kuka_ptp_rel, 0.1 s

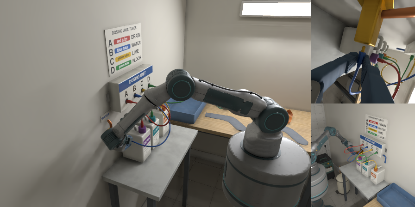R joints -29 63 73 124 -75 55, 670 123 1019, 19 -81 -56, -1 -57 82, 15. Torso joints 327. Base. Camera 82 971 1712, 41 -81 -43, -90 -44 -1

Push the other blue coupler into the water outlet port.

PTP_REL {A1 0.10, A2 0.39, A3 -0.91, A4 0.05, A5 -0.23, A6 -0.49}
GRIP(0.0)
